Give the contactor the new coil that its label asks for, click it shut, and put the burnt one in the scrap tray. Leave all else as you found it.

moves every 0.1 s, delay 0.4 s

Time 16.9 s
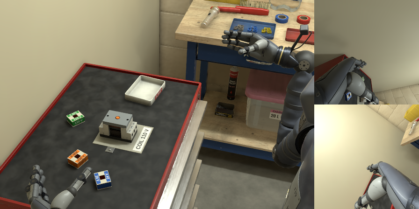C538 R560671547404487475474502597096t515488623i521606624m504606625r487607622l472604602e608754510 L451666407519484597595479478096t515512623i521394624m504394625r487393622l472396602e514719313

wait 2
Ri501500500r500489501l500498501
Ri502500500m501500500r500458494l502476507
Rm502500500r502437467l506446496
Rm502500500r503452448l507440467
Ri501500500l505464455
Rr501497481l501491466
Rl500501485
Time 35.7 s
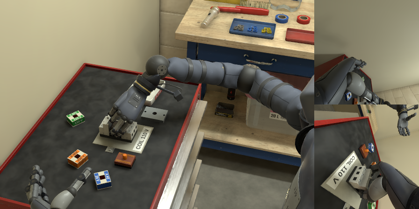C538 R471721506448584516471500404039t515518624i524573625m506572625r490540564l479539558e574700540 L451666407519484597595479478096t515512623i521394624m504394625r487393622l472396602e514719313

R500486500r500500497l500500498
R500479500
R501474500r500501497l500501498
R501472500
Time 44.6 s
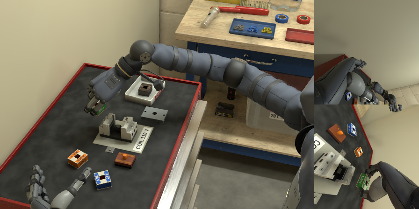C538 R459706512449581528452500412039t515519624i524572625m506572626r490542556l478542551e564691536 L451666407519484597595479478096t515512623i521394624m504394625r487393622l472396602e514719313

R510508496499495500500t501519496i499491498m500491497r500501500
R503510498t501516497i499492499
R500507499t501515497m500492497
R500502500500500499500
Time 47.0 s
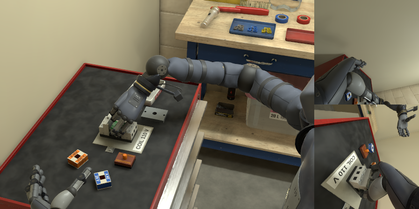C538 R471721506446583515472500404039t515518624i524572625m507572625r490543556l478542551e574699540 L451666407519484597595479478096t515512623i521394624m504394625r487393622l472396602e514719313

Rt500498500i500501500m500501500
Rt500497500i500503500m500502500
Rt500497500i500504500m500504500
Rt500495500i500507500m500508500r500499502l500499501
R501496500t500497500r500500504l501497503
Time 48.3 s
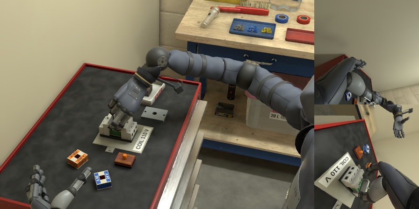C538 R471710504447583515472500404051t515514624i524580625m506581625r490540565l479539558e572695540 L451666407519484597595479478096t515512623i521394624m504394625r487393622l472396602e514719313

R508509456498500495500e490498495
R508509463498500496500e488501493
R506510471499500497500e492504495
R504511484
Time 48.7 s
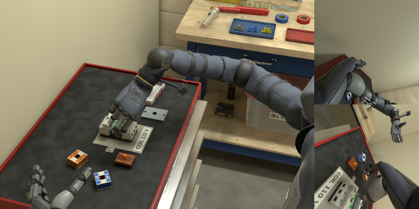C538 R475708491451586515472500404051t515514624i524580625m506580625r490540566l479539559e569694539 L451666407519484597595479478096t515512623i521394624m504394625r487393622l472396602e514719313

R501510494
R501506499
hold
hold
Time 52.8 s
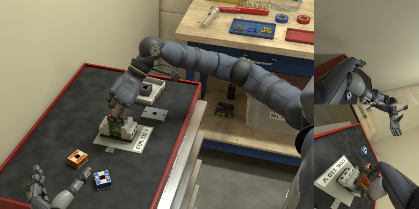C538 R471709506457590512472500404035t515521624i524571625m506571625r490543556l478542551e567692538 L451666407519484597595479478096t515512623i521394624m504394625r487393622l472396602e514719313

R500510500
R500509500
R500507500
hold
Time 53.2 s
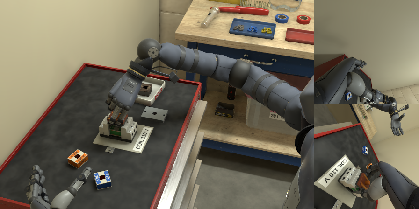C538 R471712506458590512473500404035t515521624i524571625m506571625r490543556l478542551e567694538 L451666407519484597595479478096t515512623i521394624m504394625r487393622l472396602e514719313

hold
hold
hold
R500500500t501515497i499492498m500493498
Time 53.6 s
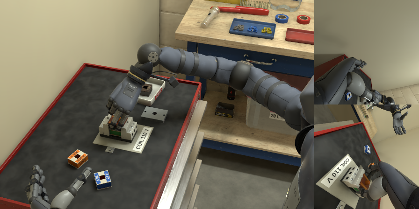C538 R471715506458590512473500404035t515521624i524571625m506571625r490543556l478542551e568695538 L451666407519484597595479478096t515512623i521394624m504394625r487393622l472396602e514719313

R500501500t500505499i500497499m500497499
Rt500499500i500501500m500501500
Rt500498500i500502500m500502500
Rt500497500i500503500m500503500
R500499500t500496500i500504500m500504500
R500494500t500495500i500506500m500506500r500498504l501498502
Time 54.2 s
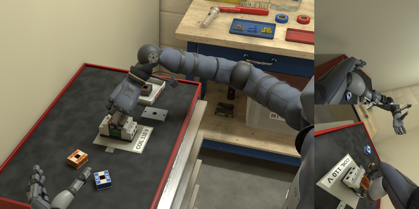C538 R471715506458590512473500404038t515520624i524572625m507572625r490543556l478542551e568695538 L451666407519484597595479478096t515512623i521394624m504394625r487393622l472396602e514719313

R501488500t500497500m500504500l500499503
R506479504499500499500t500491500i500510500m500510500r500498507l500498505
R513474510499500497500r500500504
R522481520498501492500r500500502l500500502e509485506
R531493527496501486500r500500502l501500502
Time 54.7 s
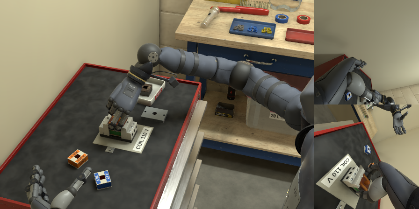C538 R471714506458590512473500404048t515515624i524578625m507578625r490542558l479541553e567694538 L451666407519484597595479478096t515512623i521394624m504394625r487393622l472396602e514719313

R537500532495500484500t500499500
R538503533495500484500r500500502l500500502
R532505529496500485500r500500502
R525509522496500486500l500500501
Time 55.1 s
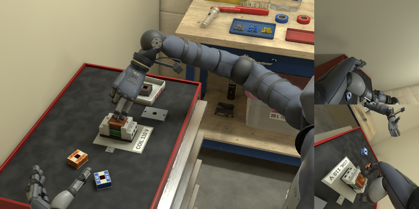C538 R478705512466594510472500404064t515507624i524587625m507587625r490541563l478540557e571689540 L451666407519484597595479478096t515512623i521394624m504394625r487393622l472396602e514719313

R518518515498500491500r500499501
R512525510
R506522506
R503515502
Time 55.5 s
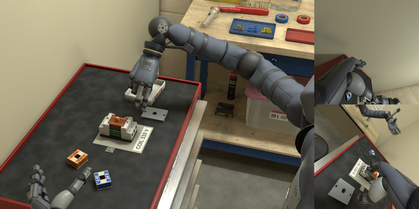C538 R494707526488599503472500404065t515506624i524587625m507587625r490541565l478540559e575688542 L452666407519484597595479478096t515512623i521394624m504394625r487393622l472396602e514719313

R500508500
hold
hold
hold
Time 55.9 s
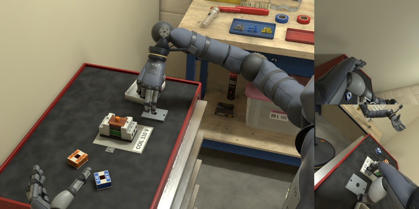C538 R499716530494600502472500404065t515506624i524587625m507587625r490540566l479539559e579692543 L451666407519484597595479478096t515512623i521394624m504394625r487393622l472396602e514719313

R501504500
R500508499
R500513499500501500500
R500517499t500505500i499495500m500496500e506502502
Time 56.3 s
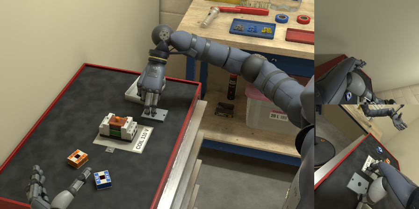C538 R498718530494600502472500404065t515506624i524587625m507587625r490540566l479539559e579692543 L451666407519484597595479478096t515512623i521394624m504394625r487393622l472396602e514719313

R501515500t500506500m500495500e505504501
R501509500t500506500i500495500m500495500e503505500
R500505500t500505500i500495500m500495500e501501500
R500502500t500504500i500495500m500495500
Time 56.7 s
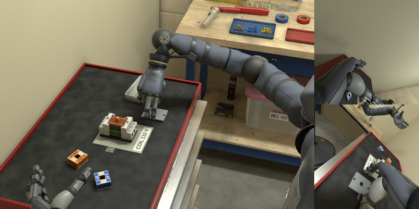C538 R498722529494600502471500404065t515507624i524587625m507587625r490540566l479539559e579694543 L451666407519484597595479478096t515512623i521394624m504394625r487393622l472396602e514719313

Rt500501500i500499500m499500500
Rt500509500i500497500m500497500r500500499l500500499
Rt501518498i499493500m500493499r500500497l500500497
Rt501523497i499490499m500490498l501500497
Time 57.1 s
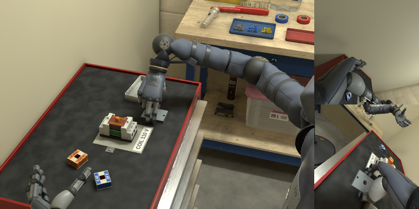C538 R499726529494600502471500404053t515512624i524580625m507580625r491540566l479539559e581695544 L451666407519484597595479478096t515512623i521394624m504394625r487393622l472396602e514719313

Rr500500497
Rt502522496i499487498m499488497r500500497l501501498
Rl500500498
Rr500500497l500500498
R500500500l500500498
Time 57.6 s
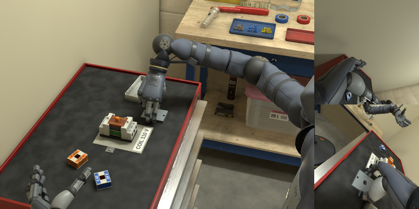C538 R499726529494600502471500404051t515514625i523580626m507580625r491540563l479540557e581695544 L451666407519484597595479478096t515512623i521394624m504394625r487393622l472396602e514719313

R500496501r499500497l500501498
R499490500
R498479498
R495472495t501523496i499488499r500501499l500501498
R487469489
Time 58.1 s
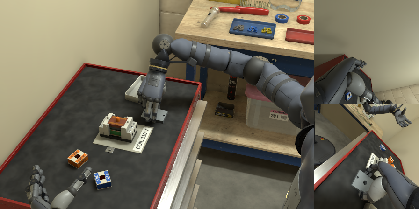C538 R499725529494600502471500404050t515514624i523580625m506580625r490540559l479540553e581694544 L451666407519484597595479478096t515512623i521394624m504394625r487393622l472396602e514719313

R478472482
R470478476m500489498r500502499
R465483472
R463485471
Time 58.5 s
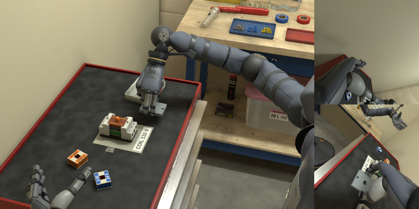C538 R497716528494600502471500404050t515514625i523580626m506580625r490540557l478541551e578692543 L452666407519484597595479478096t515512623i521394624m504394625r487393622l472396602e514719313

R465486471500500500500e465485477 Le500501500
R470491475e472486479
R476496481500500500500
R486503489
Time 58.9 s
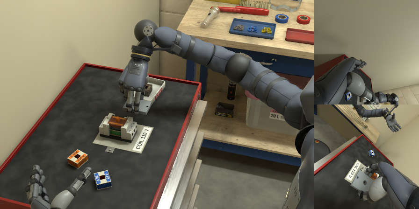C538 R481706515494600502471500404050t515514625i523580626m506580625r490542556l478542551e560686534 L451666407519484597595479478096t515512623i521394624m504394625r487393622l472396602e514719313

R495508496
hold
R501502501
hold
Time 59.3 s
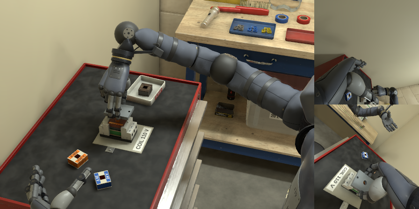C538 R471704507495600502471500404050t515514625i523580626m506580625r490542556l478542551e552682527 L451666407519484597595479478096t515512623i521394624m504394625r487393622l472396602e514719313

hold
R500502500
R500505500
R500507500499500499500
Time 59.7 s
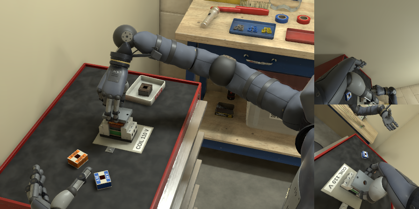C538 R471706507494600502471500404050t515514625i523580626m506580625r490542556l478542551e551683526 L451666407519484597595479478096t515512623i521394624m504394625r487393622l472396602e514719313

R500507500
R500507499
R500507500
R500505500
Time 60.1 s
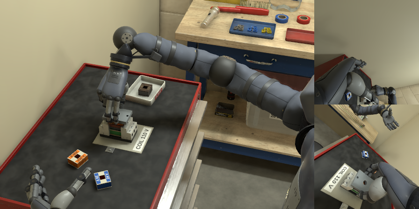C538 R471708507495600502471500404050t515514625i523580626m506580625r490542556l478542551e551684526 L451666407519484597595479478096t515512623i521394624m504394625r487393622l472396602e514719313

hold
hold
R500502500t501528494i499486498m500487497
R500503500t503543486i499478495m500479493l500500501
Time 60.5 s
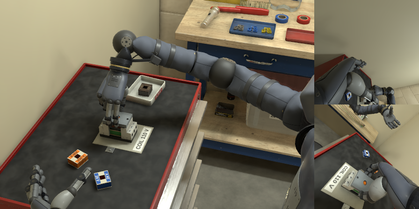C538 R471711506495600501471500404050t515514625i523579626m506580625r490542556l478542551e551686527 L451666407519484597595479478096t515512623i521394624m504394625r487393622l472396602e514719313

R500506500t504548482i498474494m499476492
R500508500500500500500t505549481i498473493m499475492
R500511500r500501500
R499513500t505549481
R499514500
hold
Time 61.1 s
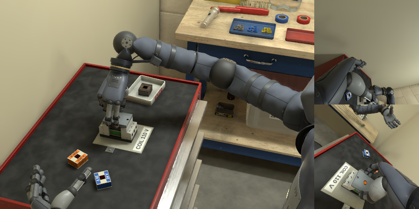C538 R471711506494600501471499404049t514515624i524579625m506579625r490542556l478542551e551686527 L452666407519484597595479478096t515512623i521394624m504394625r487393622l472396602e514719313

R499510501
R499505501
R499501501
R500498500
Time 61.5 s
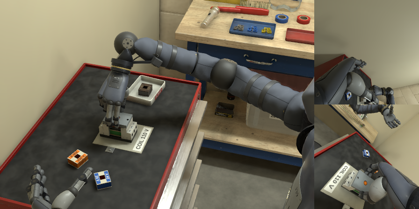C538 R471712506494600501471499404049t514514624i524578625m506578625r490543556l478542551e552687527 L452666407519484597595479478096t515512623i521394624m504394625r487393622l472396602e514719313

R500498500
R500498500
hold
R500498500
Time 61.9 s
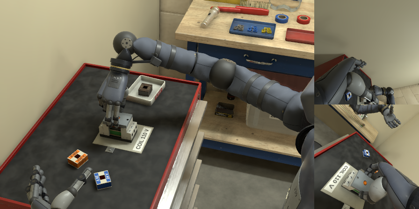C538 R471711506495600502471500404049t514514624i524578625m507578625r490543556l478542551e551686527 L451666407519484597595479478096t515512623i521394624m504394625r487393622l472396602e514719313

Rt503539489i498481496m499481495
Rt501514498i499493499m500493498
R500499500t500499500i500501500m500501500
Rt500498500i500502500m500502500
Rt500497500i500503500m500503500
Rt500497500i500504500m500504500
Rt500491499i500509500m500509500r500498503l501498503
Rt500494500i500506500m500506500r500499503l500499503
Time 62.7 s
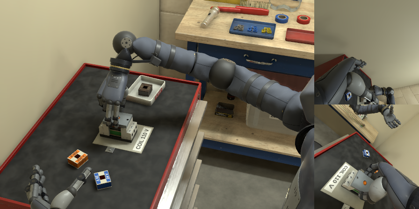C538 R471711506495600501471500404054t515511624i524580625m507580625r490543556l478542551e551686527 L451666407519484597595479478096t515512623i521394624m504394625r487393622l472396602e514719313

Rt500498500i500502500m500502500r500498506l500499504
R501496500
R501490500t500502500r500500504
R503481499r500500502l500500502
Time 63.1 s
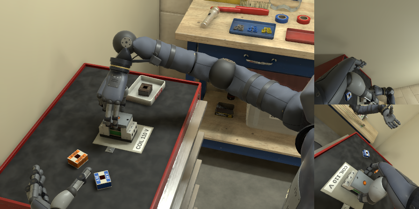C538 R471711506495600501471500404069t515504624i524588625m507588625r490542559l478540554e551686527 L451666407519484597595479478096t515512623i521394624m504394625r487393622l472396602e514719313

R507474498501500501500t500497500i500504500m500504500r500500502
R511476497502500506500t500488500i500513500m500513500r500500502
R515482496503500511500t500483499i500515500m500518500r500500502l501499502e524501520
R519487495504500514500e533504525
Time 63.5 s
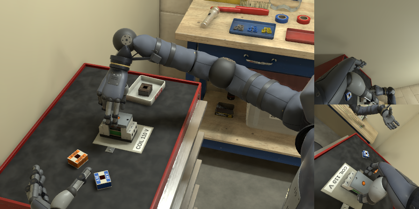C538 R471708506495600501471500404067t515505624i524588625m507588625r490541564l478540556e551685526 L451666407519484597595479478096t515512623i521394624m504394625r487393622l472396602e514719313

R522488494505500515500i500505499
R523489493505500516500i500503499
R523490492505500515500
R521491492504500513500
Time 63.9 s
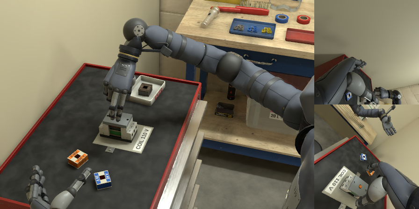C538 R476699505484599505471500404096t515491624i524602625m507603626r490541566l478539559e556683531 L451666407519484597595479478096t515512623i521394624m504394625r487393622l472396602e514719313

R517492494503500511500
R511495497502499507500
R506497498501499504500
R502499499500500502500
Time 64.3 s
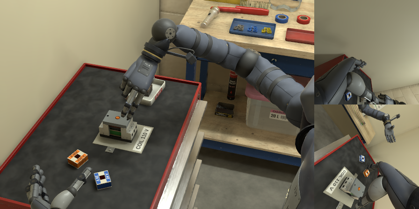C538 R486693502459590513470501404096t515488623i524605625m507606625r490541566l479539559e574686542 L451666407519484597595479478096t515512623i521394624m504394625r487393622l472396602e514719313

hold
hold
R501500500
hold
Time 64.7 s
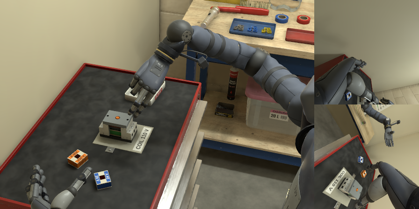C538 R489692501452587515471500404096t515488623i524604625m507606625r490541566l479539559e579687544 L451666407519484597595479478096t515512623i521394624m504394625r487393622l472396602e514719313

hold
hold
hold
hold
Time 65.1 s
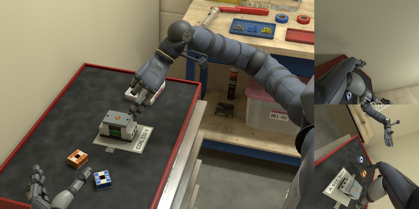C538 R489692501452587514471500404096t515488623i524604625m507606625r490541566l479539559e579687544 L451666407519484597595479478096t515512623i521394624m504394625r487393622l472396602e514719313

hold
hold
hold
hold
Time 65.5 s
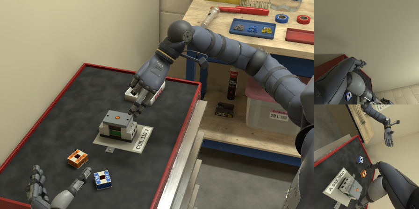C538 R489692501452587514471500404096t515488623i524604625m507606625r490541566l479539559e579687544 L451666407519484597595479478096t515512623i521394624m504394625r487393622l472396602e514719313

done
